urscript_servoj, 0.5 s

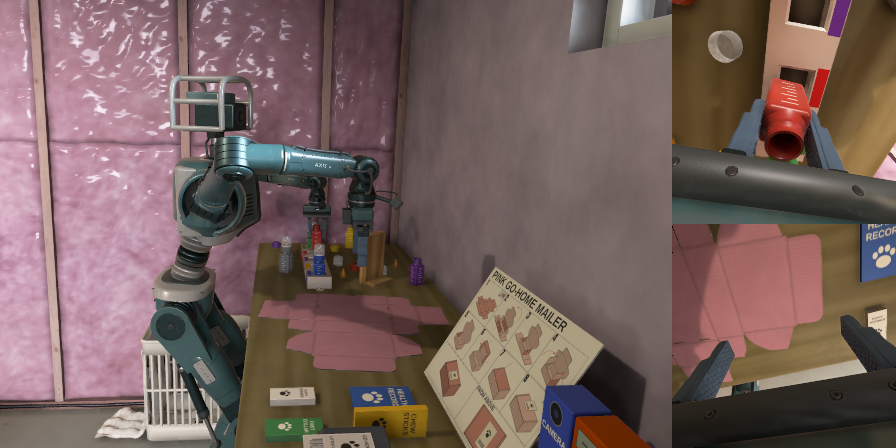R joints -27 122 26 94 118 -84 17, 434 -416 1081, 0 0 -100, 0 -100 0, 110. L joints 74 88 -78 115 -93 86 -65, 358 422 935, 1 0 -100, -100 2 -1, 39. Torso joints 391. Base. Camera 283 -1680 1424, 7 98 -21, 100 -6 4
servoj([-0.4636, 2.1284, 0.4524, 1.6462, 2.0598, -1.4650, 0.3008]) # right
rq_move(0) # right
servoj([1.2915, 1.5393, -1.3630, 2.0043, -1.6149, 1.4987, -1.1296]) # left
rq_move(165) # left
set_torso([0.391])
set_base([0.000, 0.000, 0.0000])

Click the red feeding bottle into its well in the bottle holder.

servoj([-0.4624, 2.1277, 0.4520, 1.6473, 2.0591, -1.4649, 0.3012]) # right
servoj([1.2798, 1.5591, -1.3653, 2.0547, -1.6087, 1.4897, -1.0346]) # left
rq_move(185) # left
set_base([0.000, 0.000, 0.0001])
